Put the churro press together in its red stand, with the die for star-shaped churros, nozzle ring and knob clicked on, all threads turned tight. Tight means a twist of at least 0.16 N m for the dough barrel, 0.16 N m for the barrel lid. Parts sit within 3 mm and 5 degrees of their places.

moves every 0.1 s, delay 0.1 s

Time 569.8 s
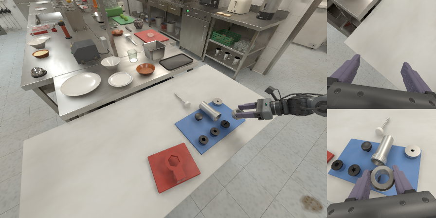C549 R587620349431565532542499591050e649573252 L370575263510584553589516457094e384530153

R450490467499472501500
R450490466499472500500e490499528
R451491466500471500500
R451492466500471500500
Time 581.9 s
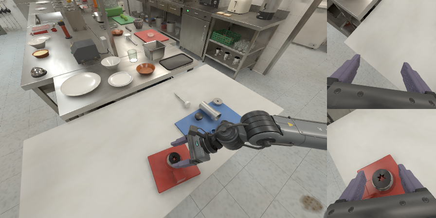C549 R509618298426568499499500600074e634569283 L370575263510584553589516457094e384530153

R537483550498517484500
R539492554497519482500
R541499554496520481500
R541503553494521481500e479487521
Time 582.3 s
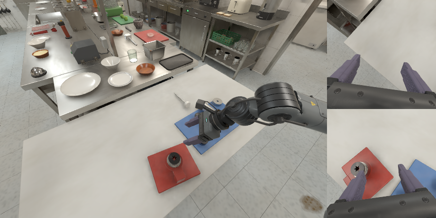C549 R525611320446583513525501597074e630565287 L370575263510584553589516457094e384530153

R537505546493520483500e478484520
R532505539494517485500e478483518
R530507537493516485500e477474516
R534509541491518485500e472464515
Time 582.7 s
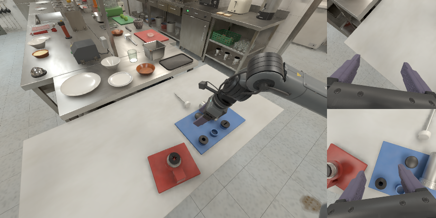C549 R540613339472595515551501586074e621557295 L370575263510584553589517457094e384530153

R539510546489520485500e465461516
R541515547488520485500e457467519
R540520546488519487500e450478522
R534526539490516489500e449490522
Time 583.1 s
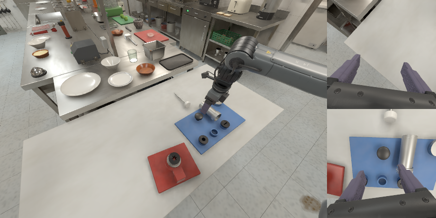C549 R557619359496600502574502568074e603543303 L370575263510584553589516457094e384530153

R527530531492512492500e453503521
R517528518495508495500
R509524508497504496500
R504514502
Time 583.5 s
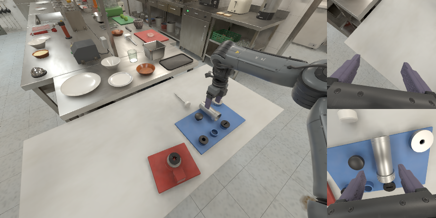C549 R566629370504600491584501555074e590545308 L370575263510584553589517457094e385530153

R501505501
hold
R501501500500501500500
hold
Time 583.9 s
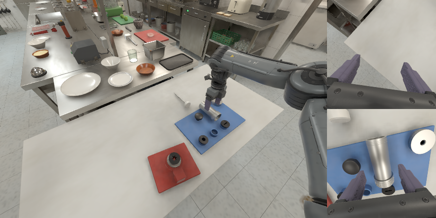C549 R567633370506599490584500554074e588547310 L370575263510584553589516457094e384530153

R500500500
R500502500
R500515499
R501529498
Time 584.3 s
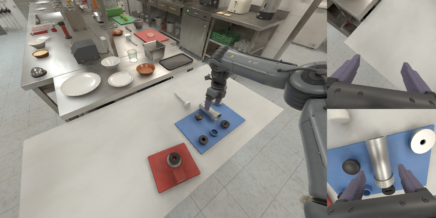C549 R567634370506599490585500553074e588548310 L370575263510584553589516457094e384530153

R501530498
R501524499
R501513500
hold
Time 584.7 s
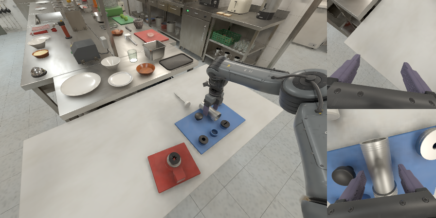C549 R567646370506599490585500553074e589553311 L370575263510584553589516457094e384530153

hold
R500500500500500500460
R500500500500500500460
R500500500500500500460
hold
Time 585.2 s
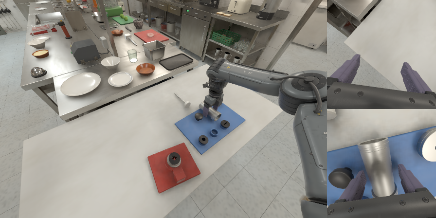C549 R568646370506599490585500553074e589553311 L370575263510584553589516457094e384530153

R500500500500500500460
R500500500500500500460
R500498500500500500490
R499487500501500500490
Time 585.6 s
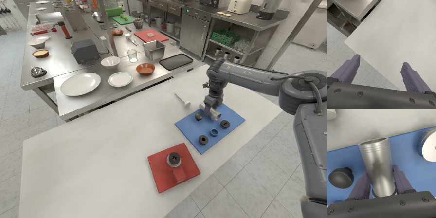C549 R568646370506599490585500553050e589553311 L370575263510584553589516457094e384530153

R497474500502499501490
R485464497507495505500
R471461492512490508500
R461466485515487512500
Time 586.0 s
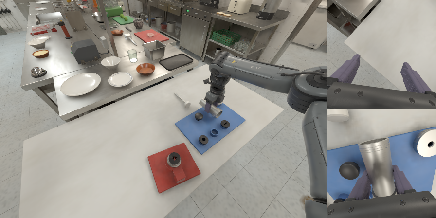C549 R563634368501600498581500558049e599546306 L370575263510584553589517457094e384530153

R454474480516485515500e543497476
R451479475517483518500
R450482471518482520500
R453485468517482523500
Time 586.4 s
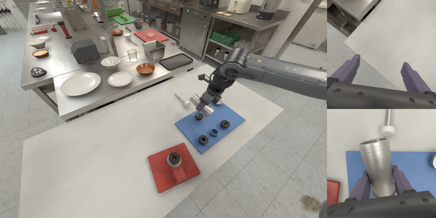C549 R543623359476595521565500576049e618549295 L370575263510584553589516457094e384530153

R456486464515481525500
R459487461514481526500
R462487458513481526500
R465488454510481527500
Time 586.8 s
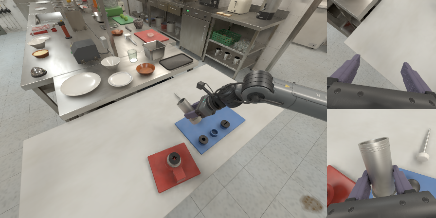C549 R523616342437572529542500591049e633563283 L370575263510584553589516457094e384530153

R468488450508481528500
R474489447507481528500
R479491445505482527500
R484493446503485523500
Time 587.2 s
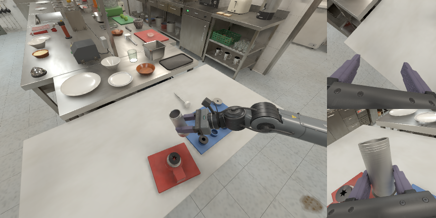C549 R510611320408537513514500599049e640573273 L370575263510584553589516457094e384530153

R488496450501488519500
R493499459500490515500
R497503468500493510500
R498506479500495506500
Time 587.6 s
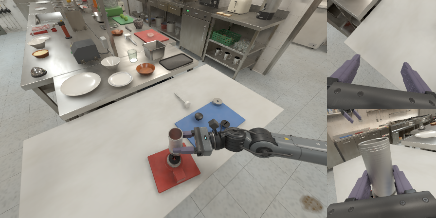C549 R506609301401514499499500600049e641574271 L370575263510584553589516457094e384530153

R499507488500497504500
hold
hold
hold
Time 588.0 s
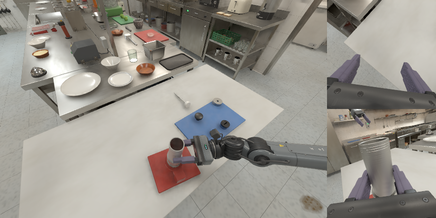C549 R505612295400507494494500600049e641575272 L370575263510584553589516457094e384530153

R501505500
R501509499
R500509499
R500506500
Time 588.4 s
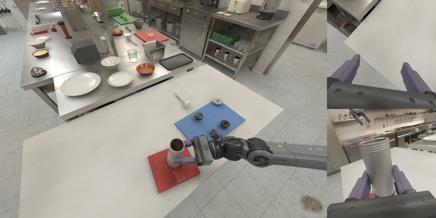C549 R506614295400507494494500600049e640575273 L370575263510584553589516457094e384530153

R500504500
hold
hold
R500501500500500500527
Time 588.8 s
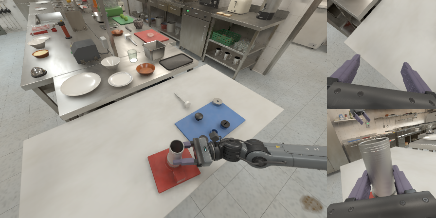C549 R506615295400507494494500600049e639575274 L370575263510584553589516457094e384530153

hold
hold
hold
hold
hold
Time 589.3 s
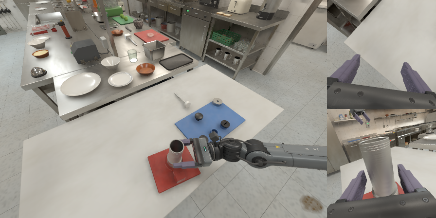C549 R506616295400507494494500600076e639575274 L370575263510584553589516457094e384530153

R500499500500497495500
R499496500501493486500
R498494499503489478500
R498494499505486471500
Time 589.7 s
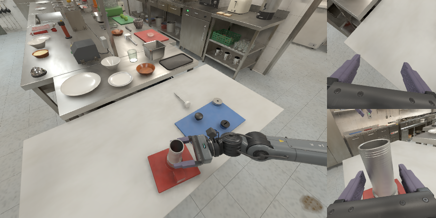C549 R505614294405526485484500599076e639573275 L370575263510584553589516457094e384530153

R499493499507485468500e478479535
R499493500509485468500e467471543
R499495498511485468500e456461546
R500494499513485469500
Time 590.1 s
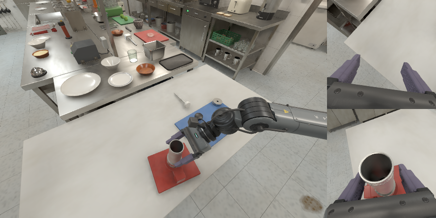C549 R505612294428564473465500594076e631565286 L370576263510584553589516457094e384530153

R502495499515485469500
R504496500516485470500e436446526
R505497501517485472500e437443514
R506497502517485475500e439445502
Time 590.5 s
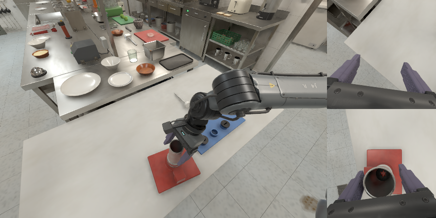C549 R507610294475595483442500582076e599538302 L370575263510584553589517457094e385530153

R505496502516488480500e448451493
R504496502512491485500e461460487
R503498501507495491500e475473488
R501499501503498496500
